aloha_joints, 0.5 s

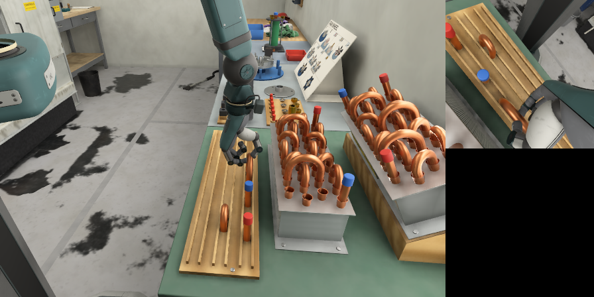R joints 7 57 104 18 -162, 534 -81 53, 55 -25 -80, -73 33 -60, 2, tips 18 34 106, 18 58 108, 7 43 66. Torso joints 847. Base. Camera 194 -583 468, 39 75 -53, 89 -46 -1
[0.119, 1.002, 1.822, 0.317, -2.832, 0.02, 0.018, 0.034, 0.106, 0.018, 0.058, 0.108, 0.007, 0.043, 0.066, 0.847, 0.000, 0.000, 0.000]

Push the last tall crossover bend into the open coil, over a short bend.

[0.140, 0.801, 1.779, 0.560, -2.496, 0.00, 0.020, 0.052, 0.094, 0.022, 0.040, 0.096, 0.007, 0.044, 0.063, 0.847, 0.000, 0.000, 0.000]
